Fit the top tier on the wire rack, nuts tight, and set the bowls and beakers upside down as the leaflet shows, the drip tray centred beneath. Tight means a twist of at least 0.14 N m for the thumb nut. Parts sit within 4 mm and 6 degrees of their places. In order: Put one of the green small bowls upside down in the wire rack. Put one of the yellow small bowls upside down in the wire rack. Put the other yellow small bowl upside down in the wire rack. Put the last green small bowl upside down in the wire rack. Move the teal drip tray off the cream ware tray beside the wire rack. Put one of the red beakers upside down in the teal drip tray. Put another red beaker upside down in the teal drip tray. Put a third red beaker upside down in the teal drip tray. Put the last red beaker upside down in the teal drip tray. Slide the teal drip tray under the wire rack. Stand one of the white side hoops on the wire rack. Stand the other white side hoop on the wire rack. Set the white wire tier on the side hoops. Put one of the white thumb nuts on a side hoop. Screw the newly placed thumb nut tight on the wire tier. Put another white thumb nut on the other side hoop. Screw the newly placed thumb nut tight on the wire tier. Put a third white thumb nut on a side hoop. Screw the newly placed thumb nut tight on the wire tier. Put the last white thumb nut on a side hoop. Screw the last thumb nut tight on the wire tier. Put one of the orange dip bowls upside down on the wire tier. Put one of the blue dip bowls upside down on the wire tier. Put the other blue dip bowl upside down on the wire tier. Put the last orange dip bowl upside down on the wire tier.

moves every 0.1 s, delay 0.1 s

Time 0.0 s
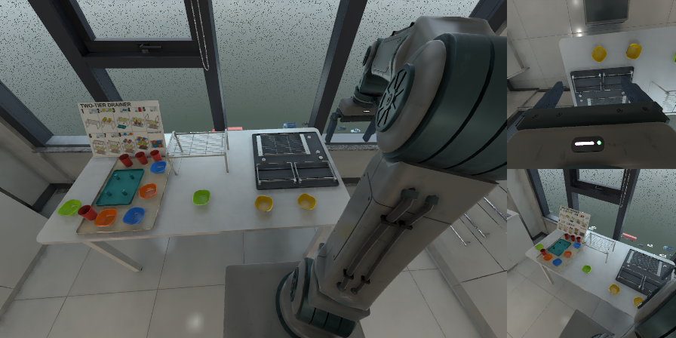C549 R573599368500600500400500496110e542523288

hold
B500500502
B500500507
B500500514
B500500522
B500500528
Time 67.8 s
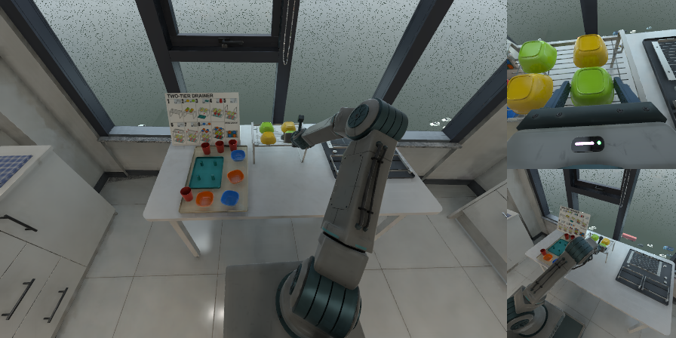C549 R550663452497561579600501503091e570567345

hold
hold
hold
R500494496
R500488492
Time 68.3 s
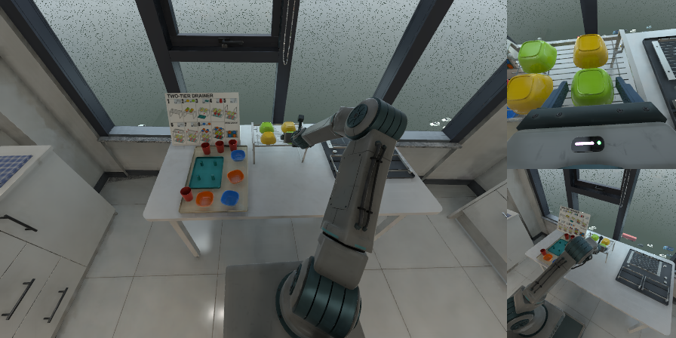C549 R550662451497561579600501503091e570566344

R500485490
R501486491
R501492495500500500500
hold
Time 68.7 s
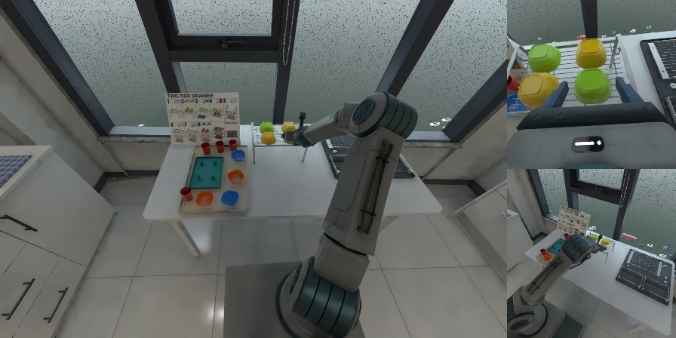C549 R551657448498561579600501503091e570561340

hold
hold
hold
R498494499500498499511
R494487497499496497500
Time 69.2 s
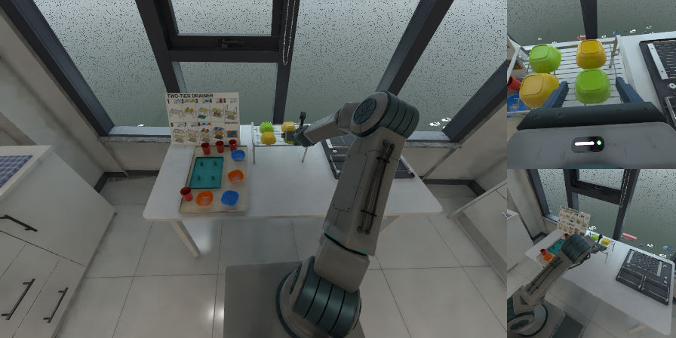C549 R550656448497561579600500504099e570560340

R486479493497492493500
R477476490496488490500
R463478485494482486500
R452485481493476482500
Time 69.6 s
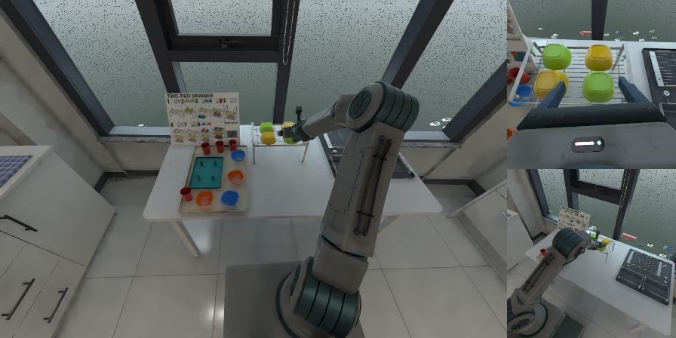C549 R541647444492566574597487521102e558550336

R445493480493472480500
R446502481493470479500
R450507482494469478500
R452510483494469479500
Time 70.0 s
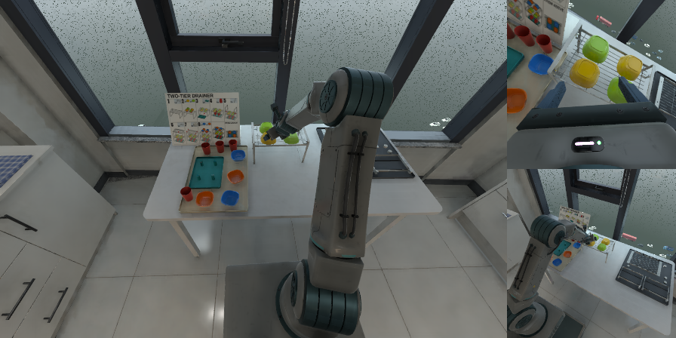C549 R521646436485576564576467557102e539545334

R455511484495469479500
R457513485495468480500e475506504
R458514486495468480500e480508506
R460515486495468481500e480510508
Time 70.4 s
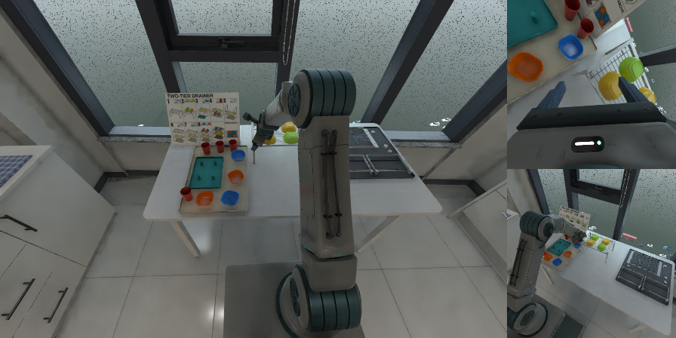C549 R500652429483586548522456587102e528547335

R461516487495467482500
R461517487495466482500
R461517487495466483500
R460517486495466484500
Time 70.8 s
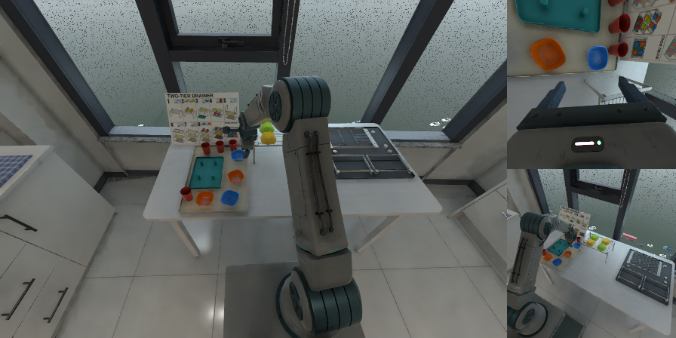C549 R485658424486592536473462588102e519553339

R461518486494466485500
R460519485493466486500
R459520485493465488500
R457521485492465489500
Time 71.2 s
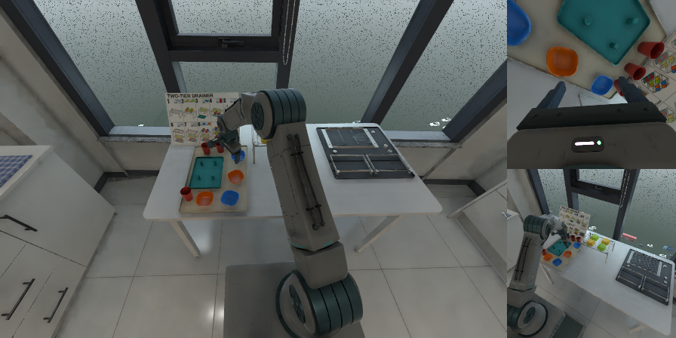C549 R468666418493597521426481564102e511563345

R456522484492465491500
R455522483491466493500
R459519483492471495500
R466517486494477497500
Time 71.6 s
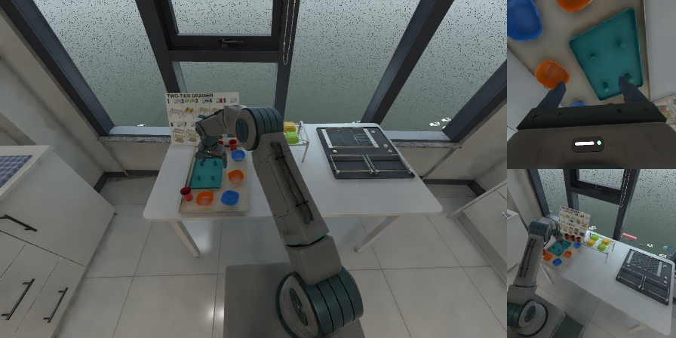C549 R449675411499600506402498521102e501578350

R476512490496485499500
R485508493497491500500
R492504497499495500500
hold
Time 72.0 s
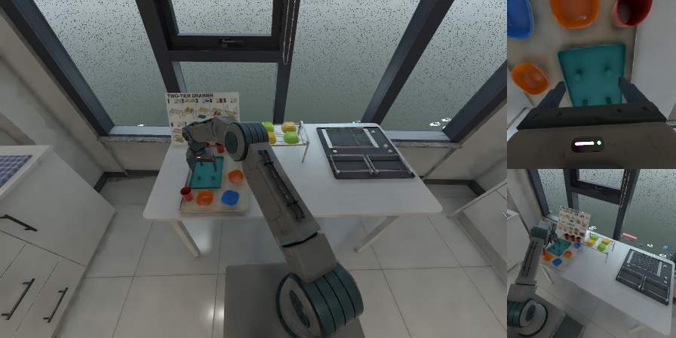C549 R439680407500600501400500500102e496585351

hold
hold
hold
R500505500499500500500
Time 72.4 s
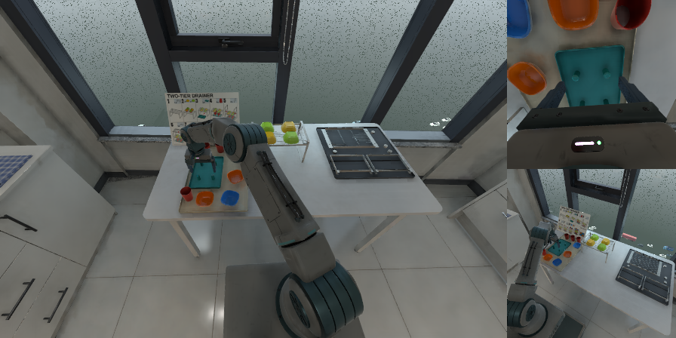C549 R439680408500600501400500499102e496585351

R501511500e502509504
R501518501
R501521501
R500522500
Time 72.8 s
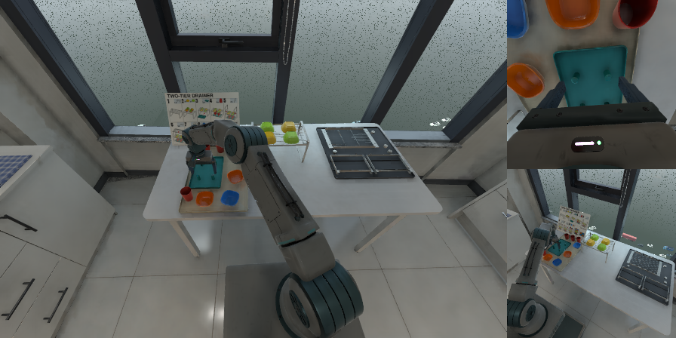C549 R439687408500600500400500499102e495590353

R500520500
R500517500
R500513500
R501508500
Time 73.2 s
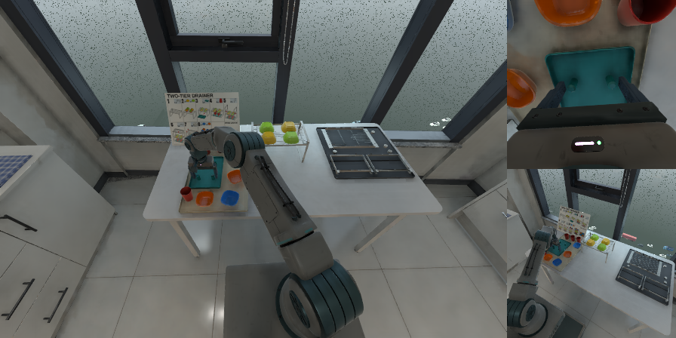C549 R439694408500600500400500499102e494595353

hold
hold
hold
R500500500500500500460
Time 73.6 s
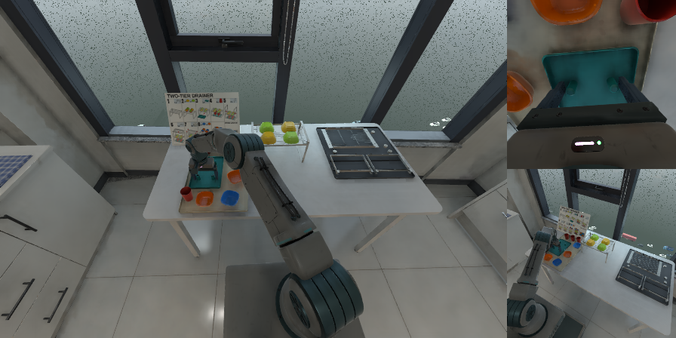C549 R439695408500600500400500499097e494595354

R500500500500500500460
R500500500500500500460
R500500500500500500490
R500500500500500500490
R500500500500500500490
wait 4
R500493500
R500484500500501500500
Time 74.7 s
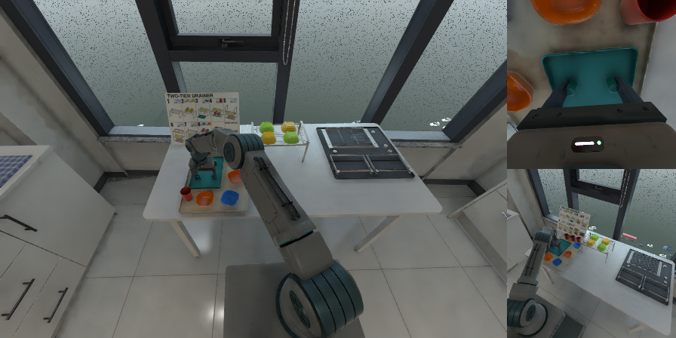C549 R439693408500600500400500499089e495595353

R503471499500504501500
R507461495500508500500
R514452490500513500500
R522448485500517500500
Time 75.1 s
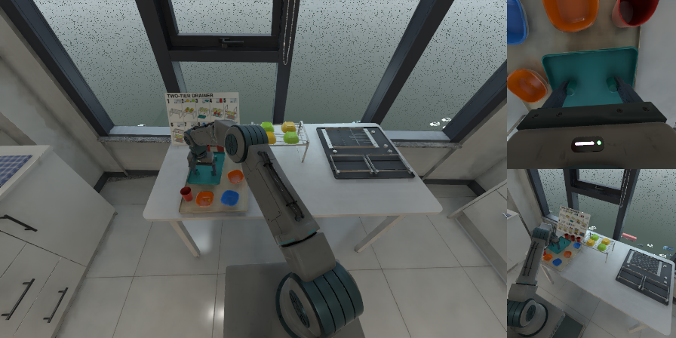C549 R442679406500600500401500511089e498581350

R531449481500522500500e527444481
R537453477500525500500
R544461475500527500500
R549468475499528500500
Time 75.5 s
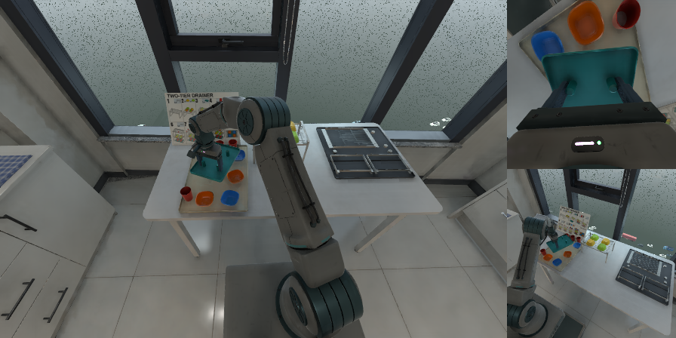C549 R460658395499600500413499549089e510557341

R555481478499528500500
R560494483499528500500
R561508490500528499500
R560518498500528499500
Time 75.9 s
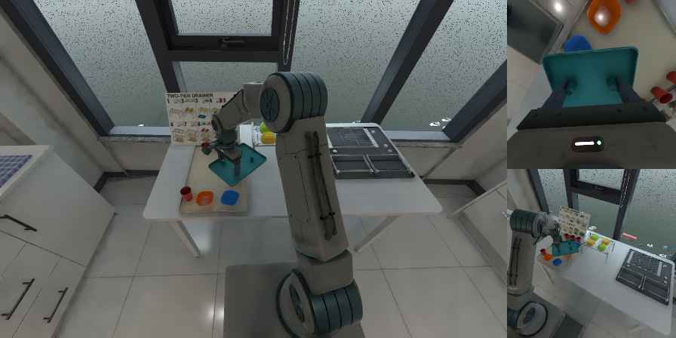C549 R485657389499600500441499580089e520544331

R556527507499526500500
R552533515499524500500
R548537522500522499500e514520525
R543538527500520499500
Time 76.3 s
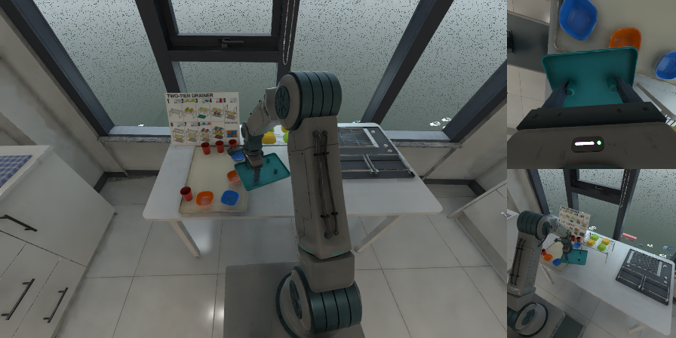C549 R507672396499600499472500596089e527549337

R539537531500518499500
R536535534501515499500
R529529533501512499500
R523523529501509500500
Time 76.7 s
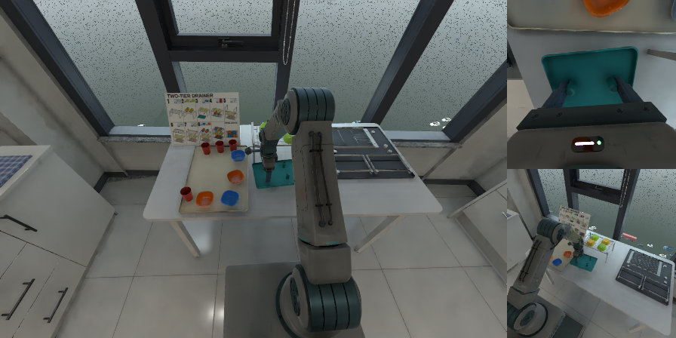C549 R519685408499600499491501600089e532563349

R515515521501506500500
R510509514500503499500
R505504507500501499500
hold
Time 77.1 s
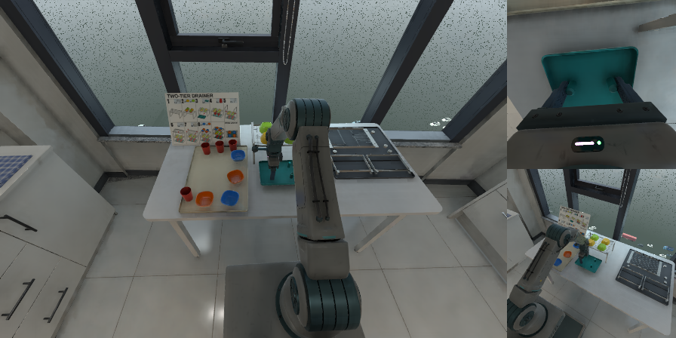C549 R524690415500600499497501600089e533570354

hold
R500499500
hold
hold
R500505500
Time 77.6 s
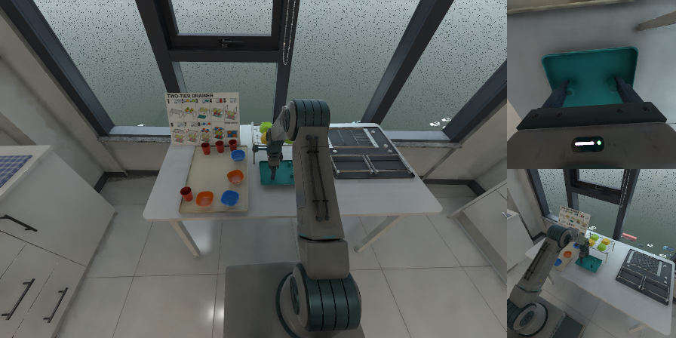C549 R524690415500600500497500600089e533570354

R500511500500501499500
R501514500
R501512501501500499500
R501507500
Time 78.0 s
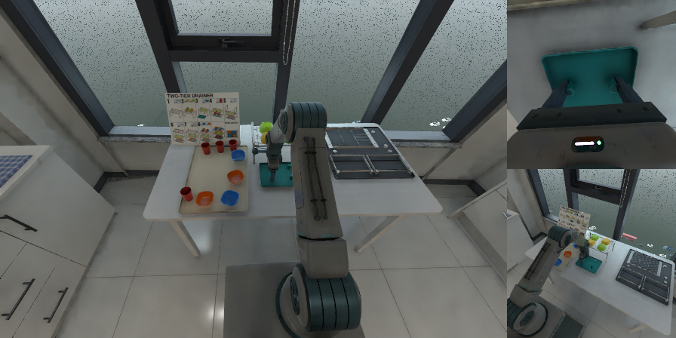C549 R524695415500600500498500600089e533574356

R500502500
hold
hold
R500500500500501500511
hold
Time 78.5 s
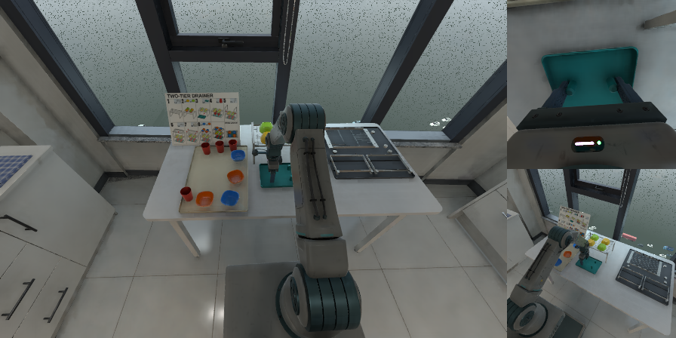C549 R524696415500600500498500600092e533574356

hold
hold
hold
hold
R500491500
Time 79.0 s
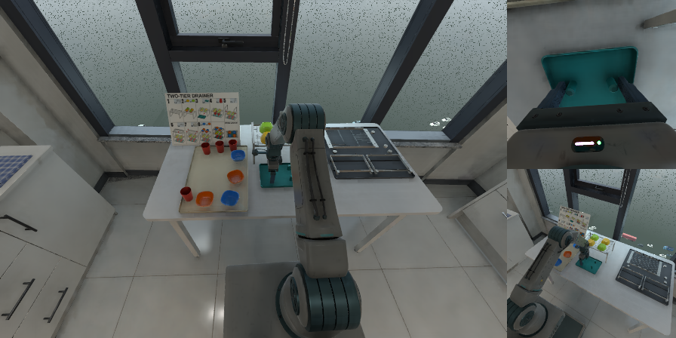C549 R524696415500600500499500600100e532574356

R500483500
R500478500
R500480500
R500487500
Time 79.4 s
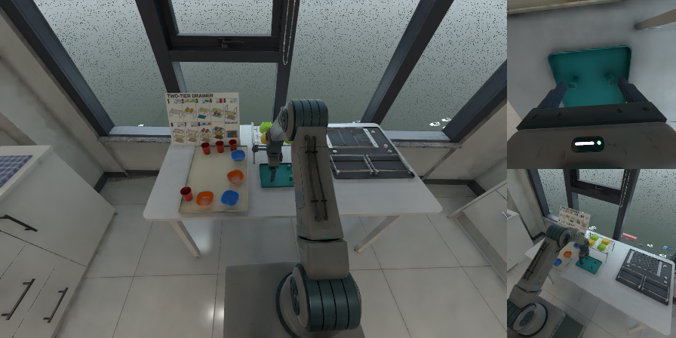C549 R524687415500600500499500600100e532569353

hold
hold
hold
R494497499501496500460
R487495498503491500500
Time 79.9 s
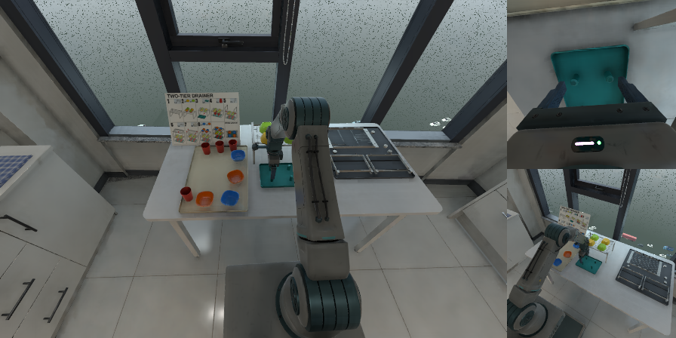C549 R524687415500600500498500600095e532568352

R476492496505484501500e496490493
R466491496506479501500e494488492
R455488499509473500500e486488491
R447488503513469499500e480489490
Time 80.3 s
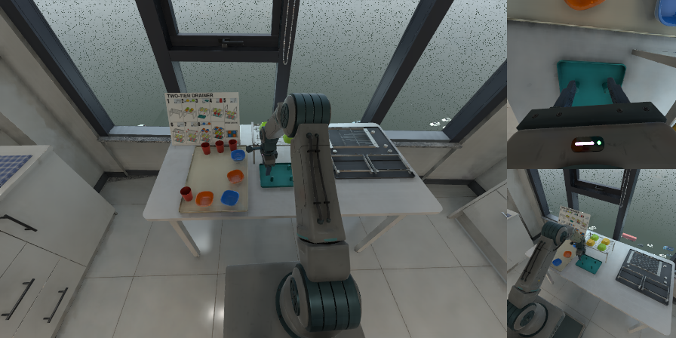C549 R512683414498600508473492596060e528563349

R443488508515467497500e475492490
R442489514517467496500
R442489519519467495500
R443490522520468494500
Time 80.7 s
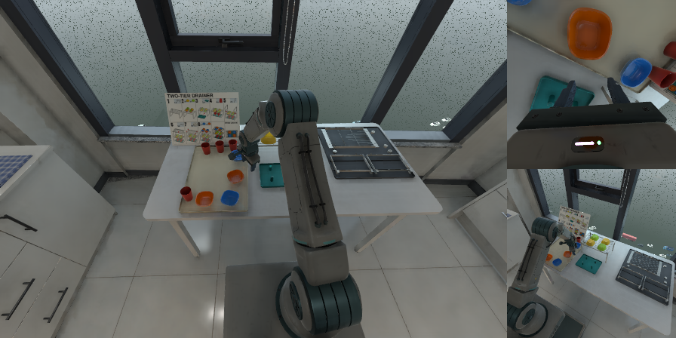C549 R488678418494596529431475567060e516561345

R445491525520469493500
R447493527520470492500
R450495529521470491500
R451496530523471490500
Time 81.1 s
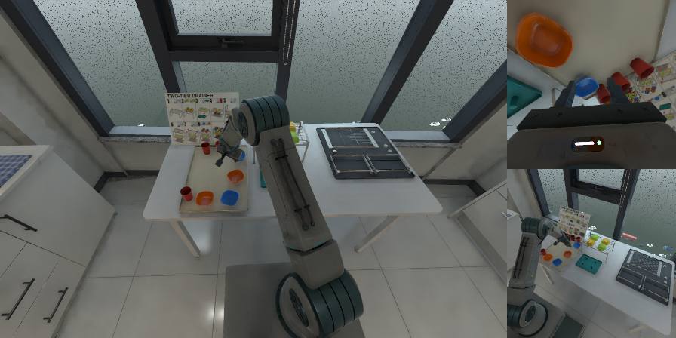C549 R462674431484583553405472514060e500566343

R452498533524473489500
R453499534523476489500
R459500532521481490500
R467501528517485492500
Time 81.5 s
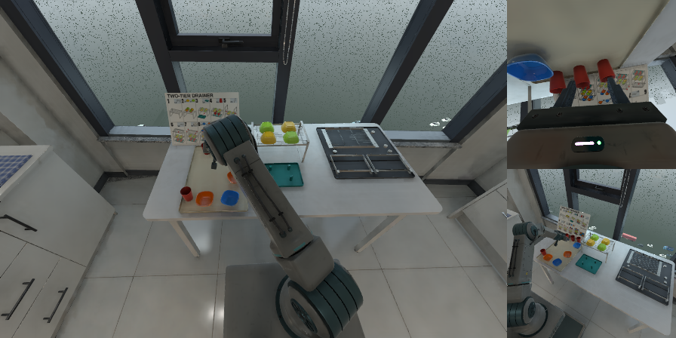C549 R443674444473567570404490473060e480581339

R476502520512490495500
R488503515508495497500
R495502508
R498501504502500500500
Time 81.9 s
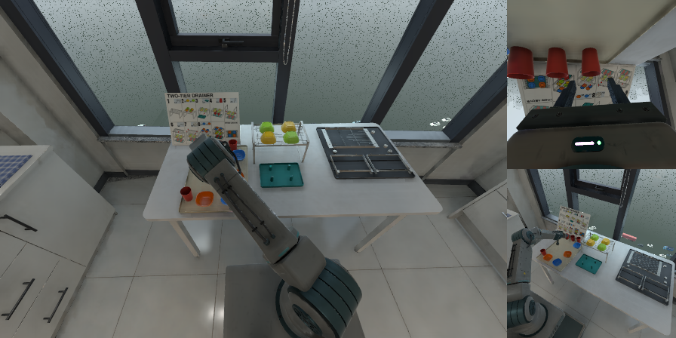C549 R436675451470559574407499463060e474591338

R501500502501500500500
hold
R501499500
hold
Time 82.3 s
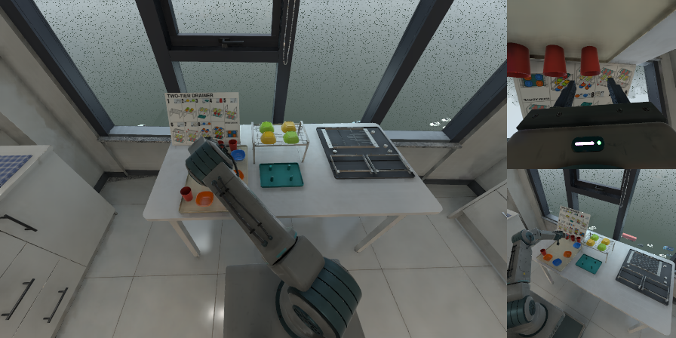C549 R436675451469559575407499463060e473592338

hold
hold
R499506503
R498512506
R498518510
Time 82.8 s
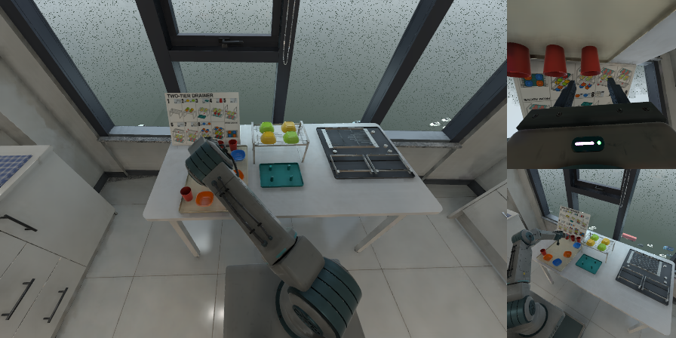C549 R435677452470559575407500463060e474595339

R497520512
R496520514
R494518514500500501500
R495514512
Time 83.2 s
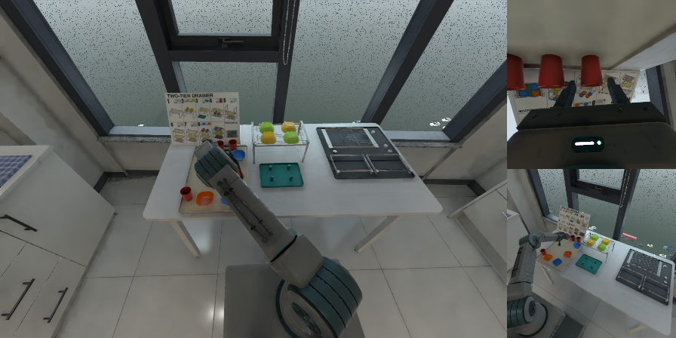C549 R433685457470559575407500463060e478605345

R497510510
R498505506
hold
R500500500500500500500
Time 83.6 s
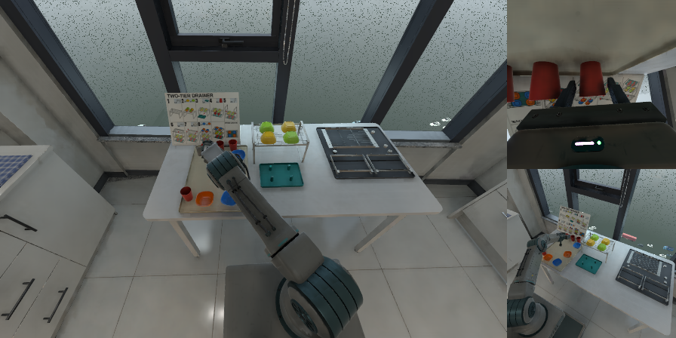C549 R432689461469559575407499463060e481610348

hold
R500500500500500500497
R500499500500500500496
R500499499500500500497
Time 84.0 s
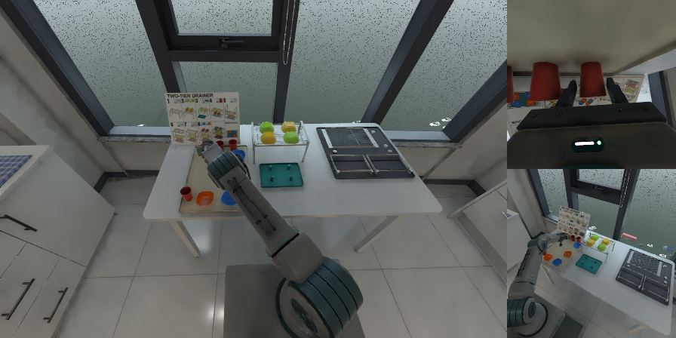C549 R432689461469559575407499463054e481610348

hold
R500500500500500500497
hold
R500500500500500500497
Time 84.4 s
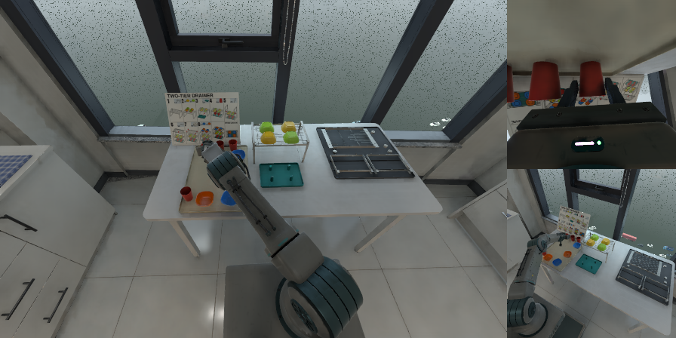C549 R432689461469559575407499463048e481610348

hold
R500500500500500500497
hold
hold
hold
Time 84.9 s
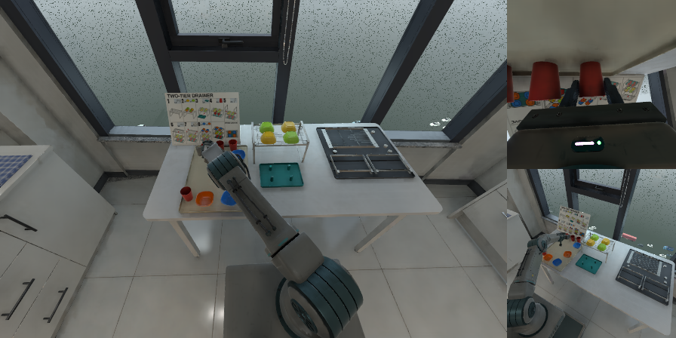C549 R432689461469559575407499463047e481610348

R500493500
R500486500500499499500
R500484499502495493500
R501488498504490486500
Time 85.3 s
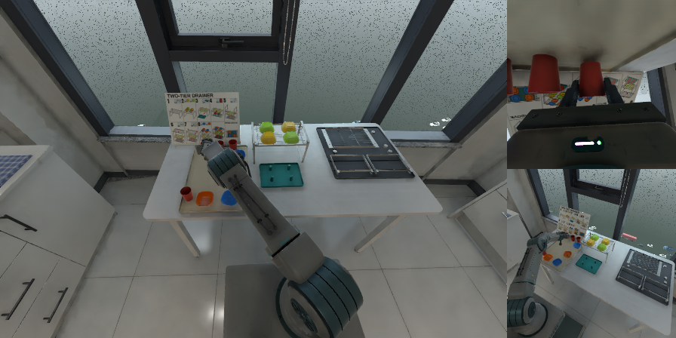C549 R432684460470560574409506458047e482606349

R500492497506484478500
R500495496508480473500
R500496494509477470500
R500498494508476469500e514492507
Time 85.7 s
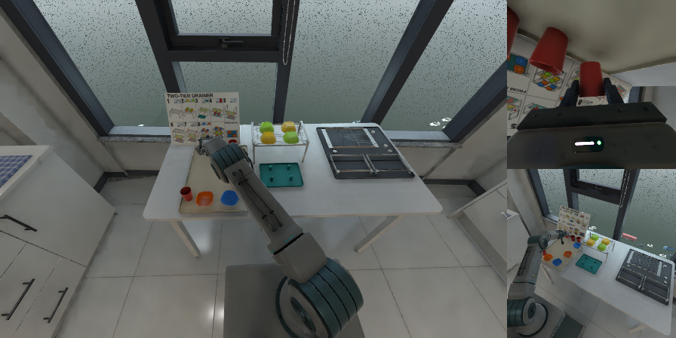C549 R432682458472563573437545437047e485602350

R500497494508476469500e516493509
R500497494508476470500
R500499493508476469500
R500500493508476469500
